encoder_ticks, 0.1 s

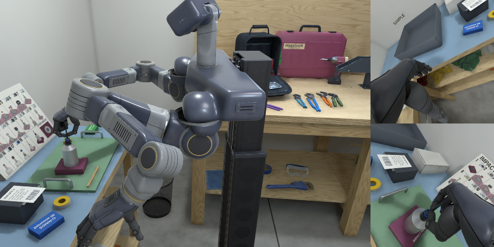R joints 54 90 -87 98 79 -52 27, 550 -153 155, 4 14 -99, 91 40 9, 0, tips 18 36 106, 19 53 108, 7 45 62, -10 42 56, -22 42 51. L joints -1 110 84 125 -79 -104 -122, 296 407 182, 0 0 -100, -100 0 0, 96, tips 15 12 123, 21 -106 124, 4 -106 125, -13 -107 122, -28 -104 102. Torso joints 562. Base. Camera 180 924 699, -8 -90 -42, -100 9 1
2660,3075,1062,3165,2948,1458,2350,0,18,36,106,19,53,108,7,45,62,-10,42,56,-22,42,51,2040,3303,3009,3472,1150,869,655,96,15,12,123,21,-106,124,4,-106,125,-13,-107,122,-28,-104,102,562,0,0,2048

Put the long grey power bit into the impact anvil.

2659,3070,1056,3165,2940,1463,2353,0,19,42,103,20,49,105,7,45,62,-10,43,56,-21,42,51,2040,3303,3008,3472,1150,869,656,96,15,12,123,21,-106,124,4,-106,125,-13,-107,122,-28,-104,102,562,0,0,2048
